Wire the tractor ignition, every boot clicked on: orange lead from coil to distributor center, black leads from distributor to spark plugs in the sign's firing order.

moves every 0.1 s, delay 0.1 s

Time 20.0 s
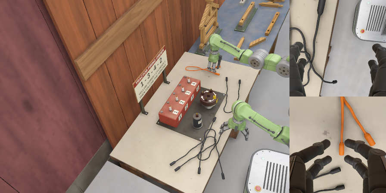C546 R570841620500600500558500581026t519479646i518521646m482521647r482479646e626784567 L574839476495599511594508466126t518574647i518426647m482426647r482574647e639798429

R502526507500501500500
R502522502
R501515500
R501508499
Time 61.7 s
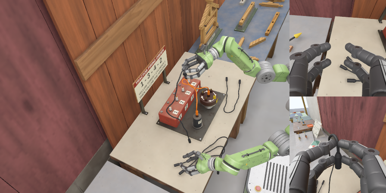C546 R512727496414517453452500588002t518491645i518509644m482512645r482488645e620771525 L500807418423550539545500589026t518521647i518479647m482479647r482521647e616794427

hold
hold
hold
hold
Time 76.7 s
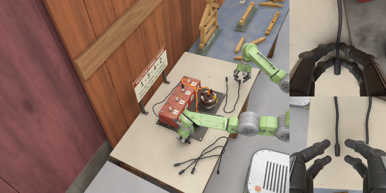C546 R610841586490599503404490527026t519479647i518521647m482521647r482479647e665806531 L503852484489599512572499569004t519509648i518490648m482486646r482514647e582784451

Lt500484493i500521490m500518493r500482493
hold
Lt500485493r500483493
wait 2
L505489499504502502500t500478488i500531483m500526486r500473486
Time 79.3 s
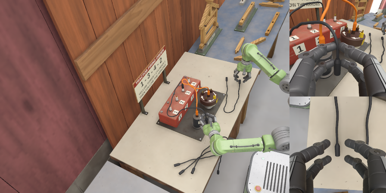C546 R610841586490599503404490527026t519479647i518521647m482521647r482479647e665806531 L539820498489521597599496512002t519508647i518490647m482488646r482512646e621798434

L514475543514504505500
L509480547513502503500
L504486549511501502500
L500493546507501501500
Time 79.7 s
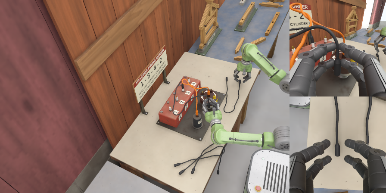C546 R610841586490599503404490527026t519479647i518521647m482521647r482479647e665806531 L544810518494501600600501506002t519508647i518490647m482488646r482512646e623800436

L498499541503500500500
L498502533
L499502525
L500501514
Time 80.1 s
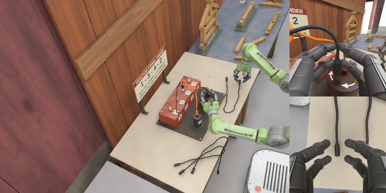C546 R610841586490599503404490527026t519479647i518521647m482521647r482479647e665806531 L544809535494496600600500506002t519508647i518490647m482488646r482512646e618802440

hold
L500500499
R501499499
hold
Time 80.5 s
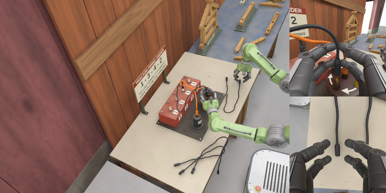C546 R610841586490599503404490527026t519479647i518521647m482521647r482479647e665806531 L544809537494496600600500506002t519508647i518490647m482488646r482512646e617802441

hold
L500503500
L500507500
L501508499
L501507499
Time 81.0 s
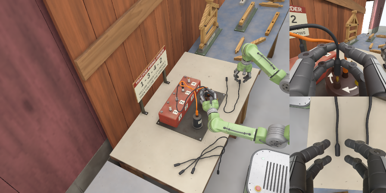C546 R610841586490599503404490527026t519479647i518521647m482521647r482479647e665806531 L544811537494496600600500506002t519508647i518490647m482488646r482512646e616802441

L501507499
L501507499
L501508500
L501510500
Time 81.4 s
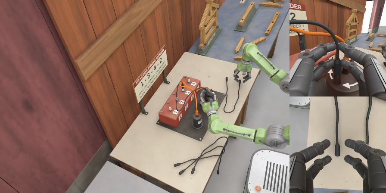C546 R610841586490599503404490527026t519479647i518521647m482521647r482479647e665806531 L544814537494496600600501506002t519508647i518490647m482488646r482512646e616803441

L500511499
L501513498
L501514499
L501517499
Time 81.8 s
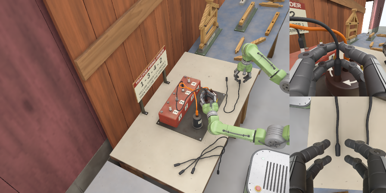C546 R610841586490599503404490527026t519479647i518521647m482521647r482479647e665806531 L544817537494495600600501506002t519508647i518490647m482489646r482512646e615804442

L501518499
L501517499
L501511499
L501504499
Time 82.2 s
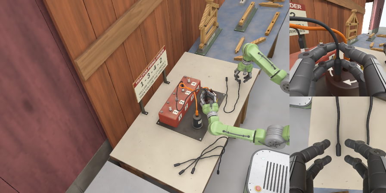C546 R611841586490599503404489527026t519479647i518521647m482521647r482479647e665806531 L544817537494494600600502506002t519508647i518490647m482489646r482512646e614804442

L501500499
L501497499
L501496499
hold
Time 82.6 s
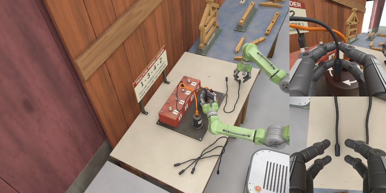C546 R610841586490599503404490527026t519479647i518521647m482521647r482479647e665806531 L544817537494496600600500506002t519508647i518490647m482489646r482512646e616804442

hold
R499511500499499495500 L501501499t500474484i500537476m500532481r500467480
R497524501498499490500 L501505499t500477487i500533481m500528485r500471484
R497526501498500493500 Lt500479489i500530484m500525488r500474487
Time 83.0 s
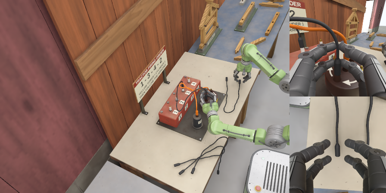C546 R610843586493600502404493527026t519479647i518521647m482521647r482479647e664806532 L544817537494496600600500506002t519508647i518490647m482488646r482512646e616804442

R499522500 Lt500481490i500528485m500523489r500476488
R500515500500500500500 L501503499t500487493i500520490m500516493r500483492
R500508500 L501501499t500501497i500504496m500503498r500496497
R500503499 Lt500510499i500492499m500493500r500506500
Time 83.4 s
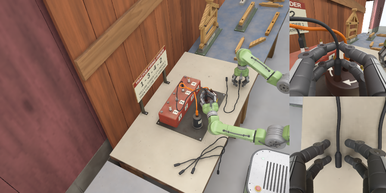C546 R609853587500600499404500527026t519479647i518521647m482521647r482479647e662809534 L544817537494496600600501506003t519509647i518490647m482488646r482513646e615804442

Lt500511500i500490500m500492501r500507500
Lt500510501i500488501m500492501r500507501
Rt500503500i500497500m500497500r500503500 Lt500504500i500494500m500496500r500504500
Rt500506500i500495500m500495500r500505500 Li500499500m500499500r500501500
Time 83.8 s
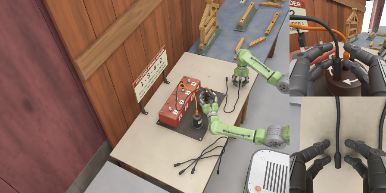C546 R609853587500600500404500527026t519479647i518521647m482521647r482478647e662809534 L544817537494496600600500506022t519519647i518482647m482481647r482519647e615804442

Lt500499500r500499500
Rt500506500i500495500m500495500r500505500
Rt500506500i500495500m500495500r500505500
Rt500506500i500495500m500495500r500505500
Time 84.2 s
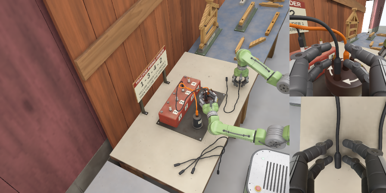C546 R609853587500600500404500527016t519484647i518516647m482516647r482482647e662809534 L544817537494496600600501506024t519520646i518480647m482480646r482520647e616804442

Rt500506500i500495500m500495500r500505500
Rt500506500i500495500m500499500r500501500
Rt500506500i500495500
Rt500506500i500494500
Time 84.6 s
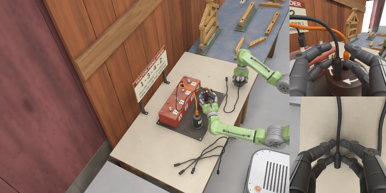C546 R609853587500600500404500527004t519491647i518511647m482513647r482485647e662809534 L544817537494496600600500506023t519519646i518480647m482480646r482519647e615804442

Rt500507499i500493499
Rt500504498i500496498m500498499r500502499
Rt500509496i500489495m500491497r500509497
Rt500513494i500483492m500484494r500515494
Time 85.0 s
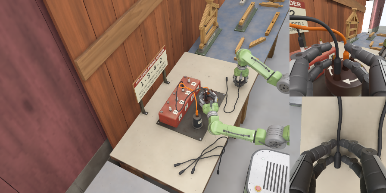C546 R609853587500600500404500526003t518492648i518511648m482514647r482485647e662809534 L544817537494496600600501506023t519519646i518480647m482480646r482519647e615804442

Rt500516492i500479490m500481491r500519492
Rm500482492
Rm500482492 L501499499
Rt500516493 L501498498
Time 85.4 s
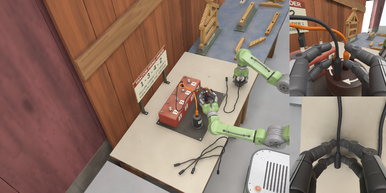C546 R609853587500600499404500526002t518492648i518510647m482512647r482487646e662809534 L544817537494496600600501506023t519519646i518480647m482480646r482519647e615804442

L501497496
L501496492
L501495489
L501496492
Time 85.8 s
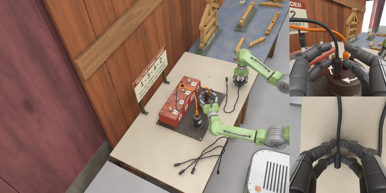C546 R609853587500600499404500526002t518492648i518510647m482512647r482487646e662809534 L544816535494496600600500506023t519519646i518480647m482480646r482519647e616804441

hold
hold
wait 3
L501500501
hold
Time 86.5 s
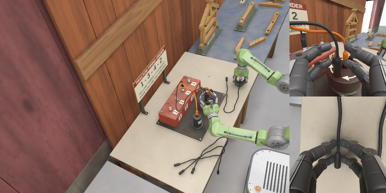C546 R609853587500600499404500526002t518492648i518510647m482512647r482487646e662809534 L544815533494496600600501506023t519519646i518480647m482480646r482519647e617804440

hold
hold
R497491501500501501500t500523488i500470483m500472485r500527486 L501499486t500502500i500499500m500499500r500502500
R493479504499501502500t500531481i500459472m500461475r500538476 L503498471
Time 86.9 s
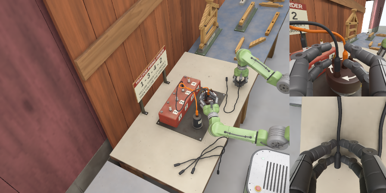C546 R609853587500600499404500527002t518492648i518511648m482512647r482487646e662809534 L544815533494496600600501506023t519519646i518480647m482480646r482519647e617804440

R487469509497503503500t500531480i500458471m500460474r500539475 L504497460t500501500
R482464513495505505500t500531480e484470519 L505496453499501501500i500499500e507501495
R476461516494506507500i500458470m500460473r500538475 L503496449496501501500
R472462518493507509500 L501497448493501501500
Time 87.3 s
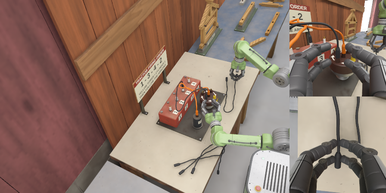C546 R602839592493600494405496532001t518493647i518510647m482512646r482488646e657800540 L545814514494498600600501506026t519521647i518479647m482479647r482521647e622804436

R472464520491508510500 L498499450489503502500
R471463521490508511500 L496499453485504503500
R471464521490509511500 L494499457483504503500
R471466521490509512500 L493499462482504503500
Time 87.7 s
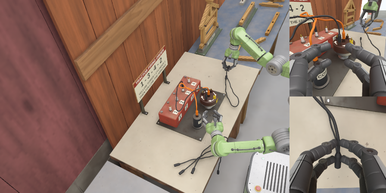C546 R588823601477596482411487544001t518493647i518510647m482512646r482488646e649787552 L543814493497516599600506502026t519521647i518479647m482479647r482521647e622802434

R471466521490509512500 L492500465481504503500
R470466521489509512500 L490501467481504504500
R470467522489509512500 L489501468482504504500
R470467522490509512500 L488502469482504503500
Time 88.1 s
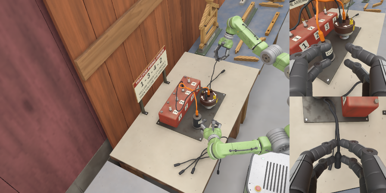C546 R575808611458586472421481559001t518493647i518510647m482512646r482488646e643777565 L538816478501542591599511494026t519521647i518479647m482479647r482521647e615797432

R470467522490508512500 L486503470482504503500
R472468521489508512500 L485504470481504503500
R474469519489509512500 L483505470481503504500
R477472517489509512500 L481506470482503504500
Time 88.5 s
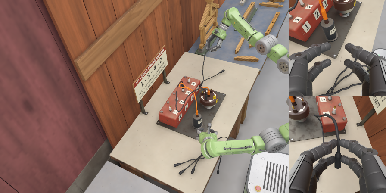C546 R561793621440572465433479571001t518493647i518510647m482512646r482488646e638767577 L531818465503565576598514484026t519521647i518479647m482479647r482521647e605792430

R485479511488508512500 L479508469482502504500
R492486504488507512500e504510506 L476511469482502505500e488497499
R501497494488506513500e511527496 L473515468482502505500e490497499
R510506485488506513500e508519494 L472517468482502504500e474501497
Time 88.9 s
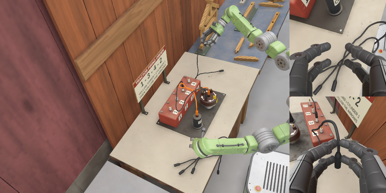C546 R555785625425553461445482581001t518493647i518510647m482512646r482488646e638765583 L520823451500583556596516477026t519521647i518479647m482479647r482521647e596788428

R515515475488506513500 L477518472482502502500
R516522466488507514500 L484519477482503502500
R512527461489506514500 L492518484482504501500
R505528460489505514500 L499515490482505501500
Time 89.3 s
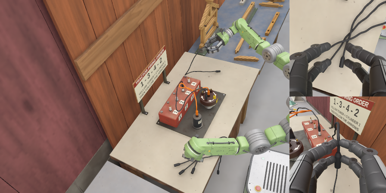C546 R560791613412530462457486589001t518494647i518511647m482512646r482488646e648779571 L511832439499594533594512469026t519521647i518479647m482479647r482521647e587789428

R495528460489505513500 L502513496482507500500
R484525462490505513500 L504512498483507500500
R472521466492504510500 L504513499486506500500
R463516470495502506500 L503513499489504500500
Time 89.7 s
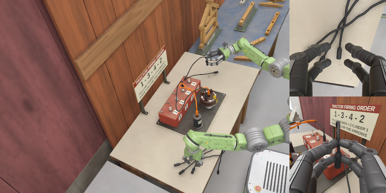C546 R554802597406507467467492594001t518494647i518511647m482512646r482488646e654793553 L511838436500600508590503457026t519521647i518479647m482479647r482521647e586792433

R458509475498501504500 L502508499494502500500
R456505480
R459503483
R465502486
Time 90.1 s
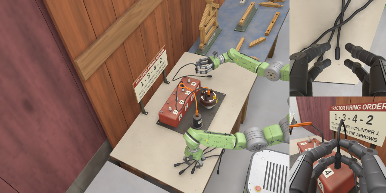C546 R535806587405501468468494595001t518494647i518511647m482512646r482488646e648797550 L512841436500600500589500455026t519521647i518479647m482479647r482521647e587795435

R472501489
R479500491
R488500495i500457470
hold
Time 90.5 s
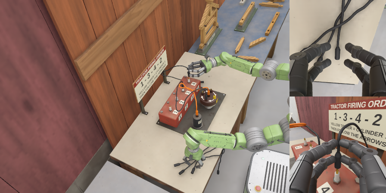C546 R523807583405501468468494595001t518494647i518511647m482512646r482488646e640796552 L512841436500600500589500455026t519521647i518479647m482479647r482521647e587795435

R501499500500500500500 L501499500
hold
Re501510499
hold
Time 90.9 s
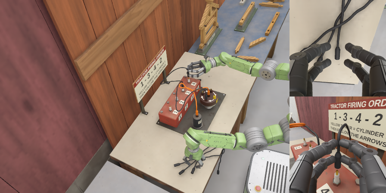C546 R523807583405501468468494595001t518494647i518511648m482512646r482488646e640795552 L512841436500600500589500455026t519521647i518479647m482479647r482521647e587795435

hold
hold
hold
hold
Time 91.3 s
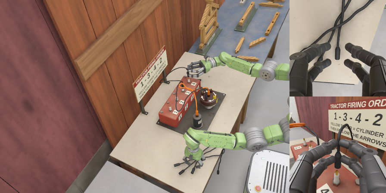C546 R523807583405501468468494595001t518494647i518511648m482512646r482488646e640797552 L512841436500600500589500455026t519521647i518479647m482479647r482521647e587795435

hold
hold
hold
hold
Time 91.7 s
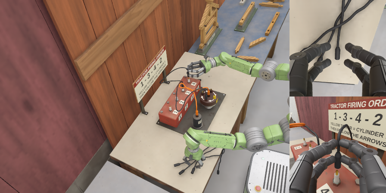C546 R523807583405501468468494595001t518494647i518511647m482512646r482488646e640797552 L512841436500600500589500455026t519521647i518479647m482479647r482521647e587795435

R505503511499502499500
R508508523498504497500
R512512533497505495500
R516512538496507494500
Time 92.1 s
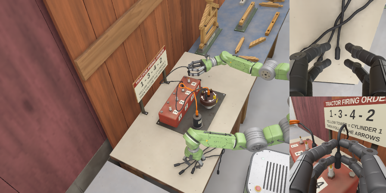C546 R525810590404504472472497596001t518494647i518511647m482512646r482488646e640797554 L512841436500600500589500455026t519521647i518479647m482479647r482521647e587795435

R519511536494510492500e509503504 Le499499500
R520506527493511490500
R520497508491511488500
R520486490489509488500
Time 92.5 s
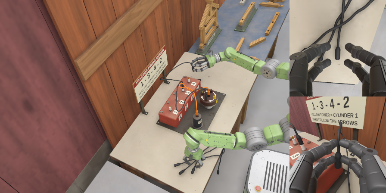C546 R533814604402515485486510599001t518494647i518511648m482512646r482488646e644797556 L512841436500600500589500455026t519521647i518479647m482479647r482521647e587795435

R522476477488508489500
R523471469489508490500
R518474466492507494500
R510482467497506499500e520500473 Le499499500
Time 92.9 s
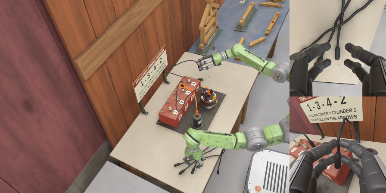C546 R542805593404528494502527596001t518494647i518511648m482512646r482488646e654793543 L512841436500600500589500455026t519521647i518479647m482479647r482521647e587795435

R501493476505504505500
R495502487512501510500
R492507493515499512500
R490507495515499512500
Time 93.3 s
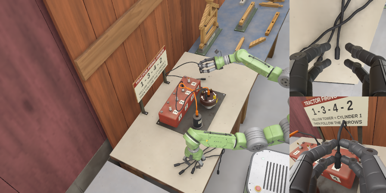C546 R542803585402520501505517598001t518494647i518511648m482512646r482488646e661796533 L512841436500600500589500455026t519521647i518479647m482479647r482521647e587794435

R488507495514499512500
R486507494513499512500
R478507495510500508500
R471505497505500504500
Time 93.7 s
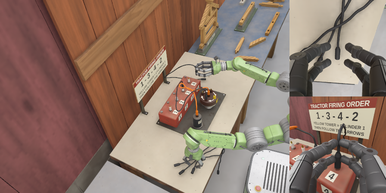C546 R535806583400504503503497600001t518494647i518511648m482512646r482488646e660804533 L512841436500600500589500455026t519521647i518479647m482479647r482521647e587794435

R471503498502500502500
R477502499
R488500500
hold
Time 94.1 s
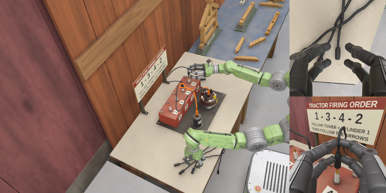C546 R523807582400501503503494600001t518494647i518511648m482512646r482488646e651805538 L512841436500600500589500455026t519521647i518479647m482479647r482521647e587794435

hold
hold
hold
R500500500
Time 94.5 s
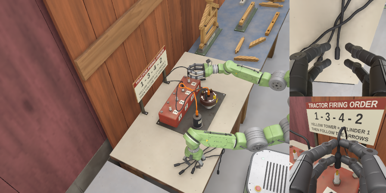C546 R523807583400501503503494600001t518494647i518511648m482512646r482488646e650805538 L512841436500600500589500455026t519521647i518479647m482479647r482521647e587794435

R500501500
R501504499
R501506499
R501506500
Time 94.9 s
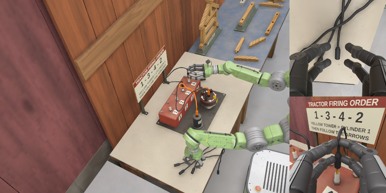C546 R523809582400501503503494600001t518494647i518511648m482512646r482488646e650805538 L512841436500600500589500455026t519521647i518479647m482479647r482521647e587794435

R501507500500500499500
R501507500
R501508500
R501511500
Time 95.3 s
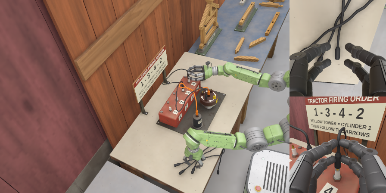C546 R523812582400502503503494600001t518494647i518511648m482512646r482488646e650806538 L512841436500600500589500455026t519521647i518479647m482479647r482521647e587794435

R501513500
R501516500
R500518500
R500523500
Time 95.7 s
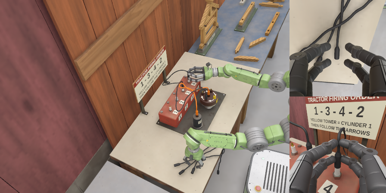C546 R523814582400500503503493600001t518494647i518511648m482512646r482488646e650807539 L512841436500600500589500455026t519521647i518479647m482479647r482521647e587794435

R500525500
R500525500
R500519500
R500509500
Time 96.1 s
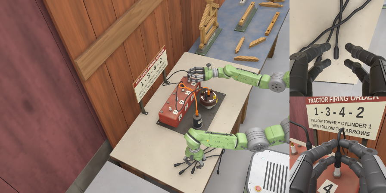C546 R523814582400499503503493600001t518494647i518511648m482512646r482488646e649808539 L513841436500600501589500455026t519521647i518479647m482479647r482521647e587794435

R499503500
R499499500
R500497500
hold
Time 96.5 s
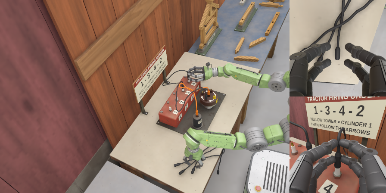C546 R523814582400502503503494600001t518494647i518511648m482512646r482488646e650807538 L512841436500600500589500455026t519521647i518479647m482479647r482521647e587795435

hold
R501502500
R500506500
R500506500
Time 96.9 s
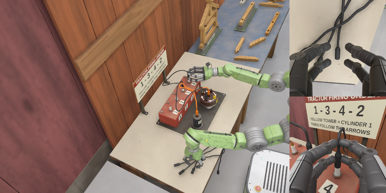C546 R523814582400502503503494600001t518494647i518511648m482512646r482488646e650807538 L512841436500600500589500455026t519521647i518479647m482479647r482521647e587794435

Ri500458471m500461474
R500504500t500521487i500468480m500470483r500528484
R500502500t500502496i500490494m500490495r500509496
Rt500489499i500507498m500506499r500494500
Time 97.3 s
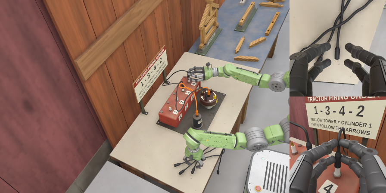C546 R523814582400502503503494600001t518493647i518511648m482512646r482488646e650807538 L512841436500600500589500455026t519521647i518479647m482479647r482521647e587794435

Rt500487500i500510499m500508500r500492501
R501502500t500487501i500512501m500509501r500492501
R502498500t500495501i500506501m500505501r500495501
R504497499m500501500r500499500
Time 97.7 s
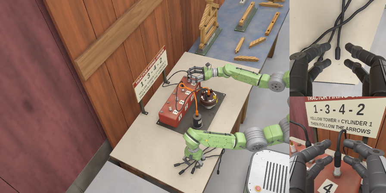C546 R523815583400502503503494600024t519479647i518520646m482520646r482480647e650807538 L512841436500600500589500455026t519521647i518479647m482479647r482521647e587794435

R506495499i500499500
R509494500t500501500m500499500
R514494501t500499500i500501500m500501500r500499500
R523496501
